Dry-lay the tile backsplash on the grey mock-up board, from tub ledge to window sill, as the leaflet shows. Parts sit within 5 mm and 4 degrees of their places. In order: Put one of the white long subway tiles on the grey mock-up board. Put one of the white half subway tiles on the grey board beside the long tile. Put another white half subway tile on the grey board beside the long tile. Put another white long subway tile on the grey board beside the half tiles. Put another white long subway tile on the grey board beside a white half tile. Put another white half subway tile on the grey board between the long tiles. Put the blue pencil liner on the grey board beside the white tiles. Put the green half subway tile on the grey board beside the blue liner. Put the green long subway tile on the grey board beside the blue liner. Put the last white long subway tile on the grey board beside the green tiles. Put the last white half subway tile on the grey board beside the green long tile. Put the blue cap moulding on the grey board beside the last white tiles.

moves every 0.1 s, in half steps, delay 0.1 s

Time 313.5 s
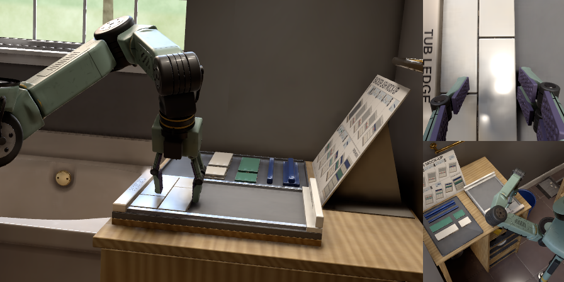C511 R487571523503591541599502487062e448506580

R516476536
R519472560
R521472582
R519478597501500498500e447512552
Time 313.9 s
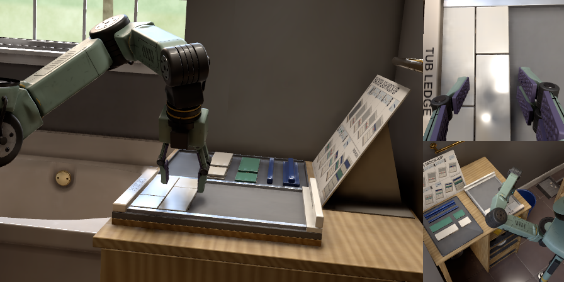C511 R490566531503591541599503487061e441506586

R518486607501500496500e442518553
R518492607501500496500e441518549
R520494608501500496500e443518543
R521498606501500496500
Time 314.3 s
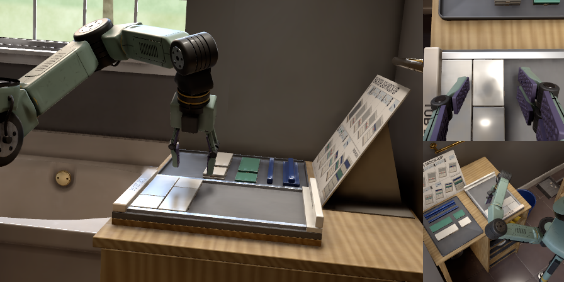C511 R494563553505591540599501487061e429510596

R520502608
R520504608501500496500
R519504605
R521506604501500496500
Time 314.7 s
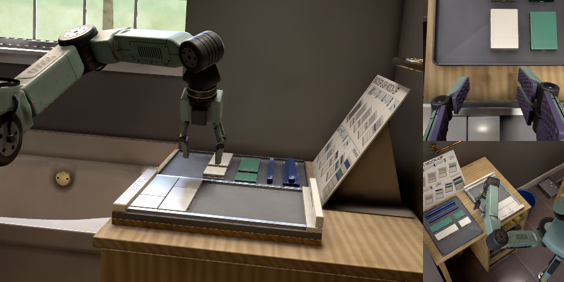C511 R498564575507591540599498487061e419514603

R521508604
R519508605501500496500
R521510606
R522510605
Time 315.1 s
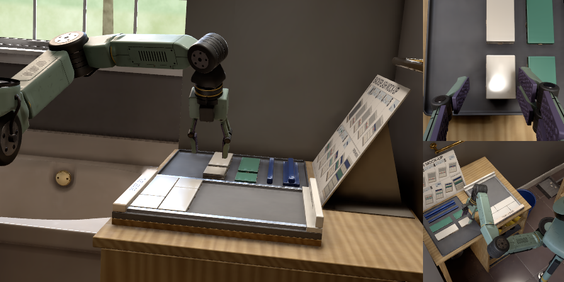C511 R503565597508591540599496488061e413519607

R524512603
R522512602
R520512592
R518512580
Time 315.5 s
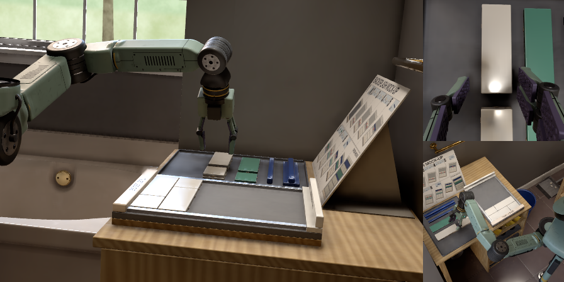C511 R507567619509591540599496488061e413522608

R514512557
R509508535
R505504515
hold
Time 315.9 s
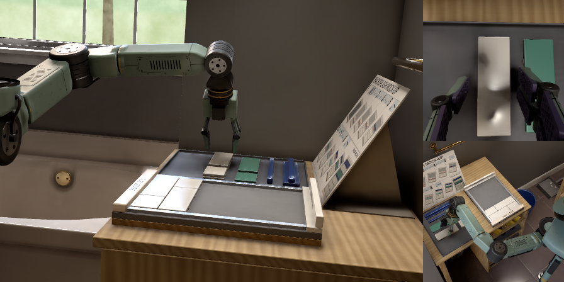C511 R509570630509591540599496488061e414524609

hold
hold
R502510501
R503522500
